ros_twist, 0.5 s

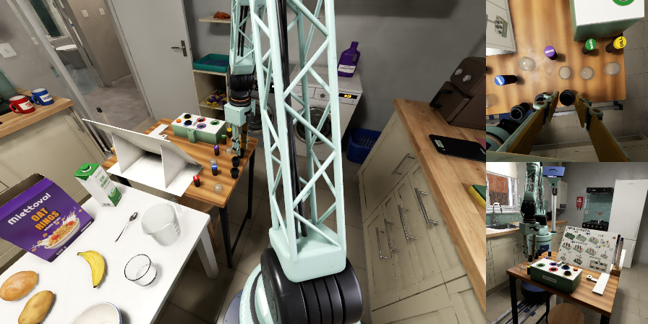R 570 -352 63, 0 0 -100, 18 -98 0, 46. Base. Camera 39 152 659, 52 -51 -69, -70 -71 0

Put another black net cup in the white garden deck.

twist: {linear: {x: 0.000, y: 0.000, z: 0.000}, angular: {x: 0.00, y: 0.00, z: 0.00}}
gripper: {position: 0.027}
cmd_vel: {linear: {x: 0.000, y: 0.000}, angular: {z: 0.000}}
